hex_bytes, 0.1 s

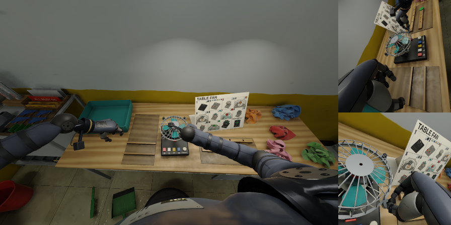R 119 666 356, -4 100 0, 49 1 87, 3, tips 15 34 123, 16 60 125, 7 45 63, -10 43 56, -22 41 51. L -278 532 273, 0 100 0, -84 0 -55, 26, tips 15 -19 125, 15 -75 125, 6 -43 74, -10 -40 66, -22 -39 59. Camera 823, 0 77 64, 100 0 0

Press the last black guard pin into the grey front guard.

7FC7FC81A80180380BFFF800800800800800800800800800800800800800800800800800800800800800BBF800800800800800800800800800800800800800800800
